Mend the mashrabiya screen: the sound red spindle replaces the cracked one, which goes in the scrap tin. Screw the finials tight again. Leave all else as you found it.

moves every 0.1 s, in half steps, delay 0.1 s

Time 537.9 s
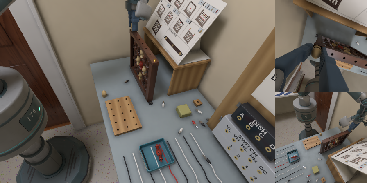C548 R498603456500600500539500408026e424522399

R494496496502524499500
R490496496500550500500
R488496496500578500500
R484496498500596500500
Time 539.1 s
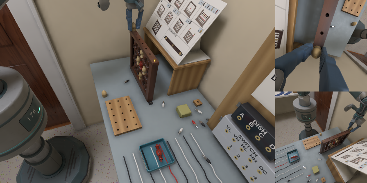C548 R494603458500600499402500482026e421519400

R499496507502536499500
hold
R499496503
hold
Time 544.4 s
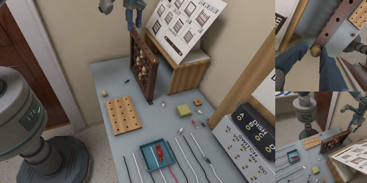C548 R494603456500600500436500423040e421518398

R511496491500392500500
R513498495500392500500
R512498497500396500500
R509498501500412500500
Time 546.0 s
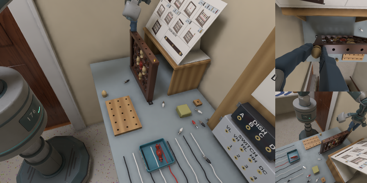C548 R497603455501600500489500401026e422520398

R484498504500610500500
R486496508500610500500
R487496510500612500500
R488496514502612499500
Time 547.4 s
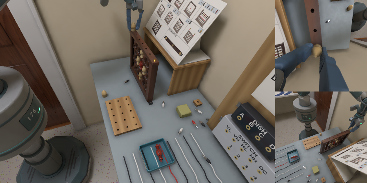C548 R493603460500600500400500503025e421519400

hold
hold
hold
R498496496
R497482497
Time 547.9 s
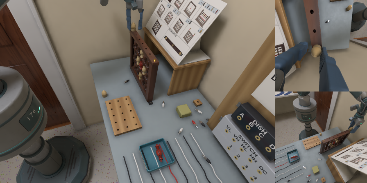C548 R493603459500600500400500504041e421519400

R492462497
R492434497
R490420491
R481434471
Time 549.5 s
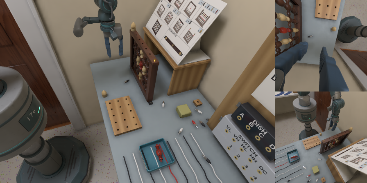C548 R468625417500600501402500479041e409496380

R461588438500488500500
R461586438500486500500
R461586438500486500500
R464584439500490500500
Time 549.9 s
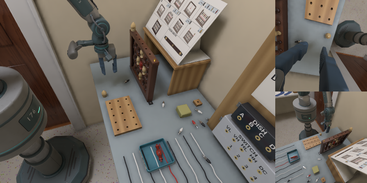C548 R460645405500600500405500470041e415500380

R465580441500492500500
R473562455
R480538472
R489516485
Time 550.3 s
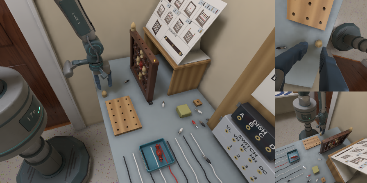C548 R455658396500600500406500466041e422506379

hold
hold
hold
hold
R499512498
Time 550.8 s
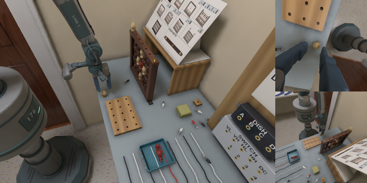C548 R455659395500600500406500466041e422506379

R498528496
R498546496
R499554498
R502544499
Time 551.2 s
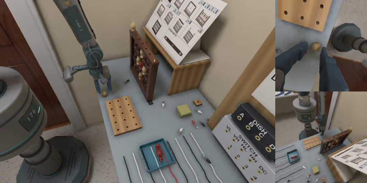C548 R455667395500600500406500466041e428513381

R504526500
R503510501
hold
hold
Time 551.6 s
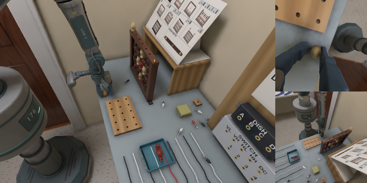C548 R455672395500600500406500466041e430517382

R499496498500500500460
hold
hold
hold
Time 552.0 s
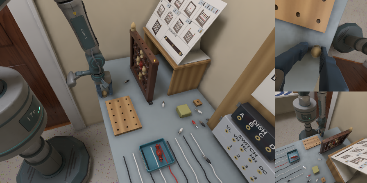C548 R456672395500600500406500466027e430517382

hold
hold
hold
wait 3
R497484499
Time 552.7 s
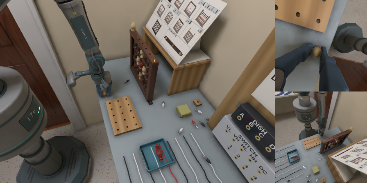C548 R456672395500600500406500466026e430517382

R499464498
R503436497500496500500
R511414495500492500500
R526404496500478500500
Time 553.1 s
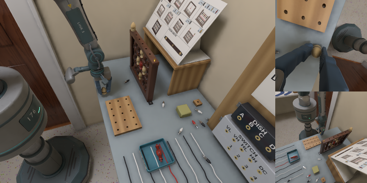C548 R457660395500600500407500464026e424508379

R541404494500466500500
R555408492500458500500
R561412490500456500500
R563414489500454500500
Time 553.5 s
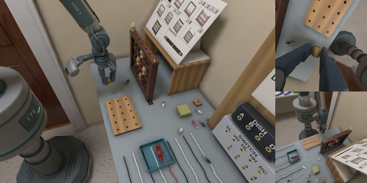C548 R467641394500600500421500439026e417499372

R563414489500456500500
R563412491499456498500
R563414491499456498500
R563414489499454498500
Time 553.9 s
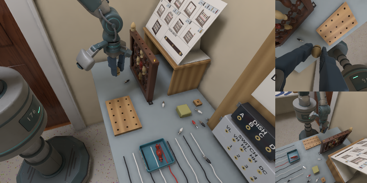C548 R481623392500600500445500417026e414495368

R563414489500454500500
R563414491500456500500
R565414490502456499500
R569422489502456499500
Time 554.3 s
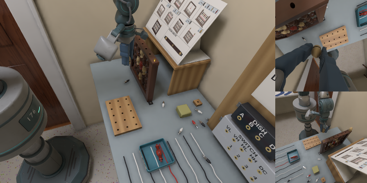C548 R494605390500600500476500403026e415495365

R576434486500458500500
R586458482499464498500
R590478482501474497500
R569494484502488499500
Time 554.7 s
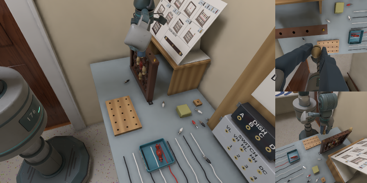C548 R512595387500600500502500400026e424503364

R545498488
R519498494499500498500
hold
hold
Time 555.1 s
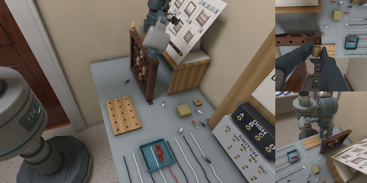C548 R518595386500600500504500400026e428507364

hold
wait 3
R507500501
R517506504
R519516503
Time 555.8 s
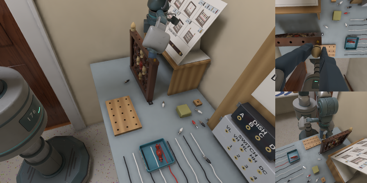C548 R519596386500600500504500400026e430509364

R513524501
R504520500
R500516500
R497512499
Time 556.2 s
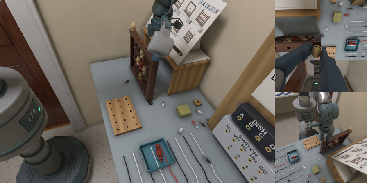C548 R522601387500600500504500400026e432512365

R497510497
R497506497
hold
hold
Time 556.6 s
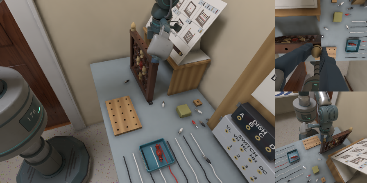C548 R522602387500600500503500400026e433513365

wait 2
R495500498500524500500
R491500499499554498500
R487500501499584498500
R484500504500602500500
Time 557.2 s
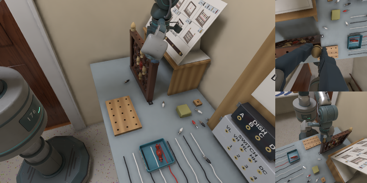C548 R521602387501600500478500402026e431511365

R485500506501612502500
R487500510501614502500
R489500511501612502500
R490500513501612502500
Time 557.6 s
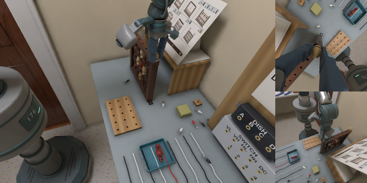C548 R519602389501600500414501449026e430510366

R495500513500612500500
R497500514500614500500
R500500515502614499500
R504500514502612499500
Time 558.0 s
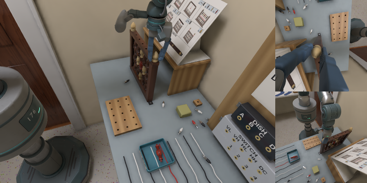C548 R519603391500600499402501519026e430511367

R507500512502612499500
R508500510502614499500
R509500507502614499500
R511500506501612497500
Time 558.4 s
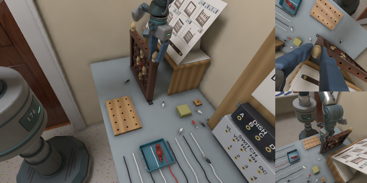C548 R521603393500600500448500585026e432513368

R512500502499612498500
R513500499499614498500
R512500497499614498500
R510500494499612498500
